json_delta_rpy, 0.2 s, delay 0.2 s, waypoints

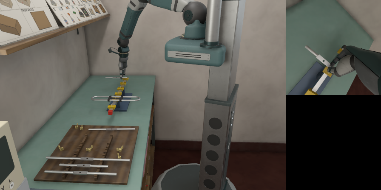R 586 -147 118, -18 55 -81, 30 -75 -58, 0, tips 15 38 124, 16 58 125, 6 44 63. Base. Camera -258 1147 623, 43 -82 -39, -89 -46 -3

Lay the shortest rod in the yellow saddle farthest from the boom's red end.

{"arm": {"position": {"x": -9.5, "y": -61.0, "z": -1.1}, "rotation": {"roll": 0.4, "pitch": 2.2, "yaw": 1.6}, "grip": 0.01, "thumb": {"thumb_x": 0.8, "thumb_y": 8.3, "thumb_z": -2.6}, "index": {"index_x": 1.2, "index_y": -7.9, "index_z": -2.5}, "middle": {"middle_x": -0.1, "middle_y": 0.0, "middle_z": -0.2}}, "base": {"forward": -0.1, "left": 0.0, "turn_left": 0.0}}
